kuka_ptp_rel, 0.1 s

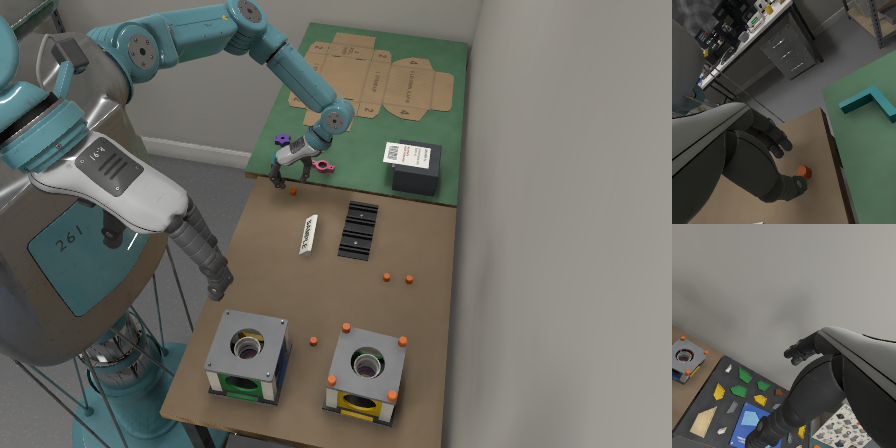R joints 120 32 -61 103 86 -115 68, 413 -138 592, 0 0 -100, 100 0 0, 96, tips 15 -12 123, 21 106 124, 4 106 125. L joints 26 76 -58 83 103 -85 -148, 224 488 47, -1 0 -100, 82 58 -1, 37, tips 15 -21 124, 21 -72 125, 4 -73 125. Torso joints 390. Base. Camera 663 -356 997, -23 61 -76, 92 39 3

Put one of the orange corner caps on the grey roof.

L: PTP_REL {A1 -0.21, A2 -0.33, A3 -0.09, A4 -0.39, A5 -0.23, A6 0.49, A7 -0.26}
L: GRIP(35.0)
L: SET_thumb({thumb_x 0.0, thumb_y -2.1, thumb_z 0.0})
L: SET_middle({middle_x 0.0, middle_y 1.5, middle_z 0.0})
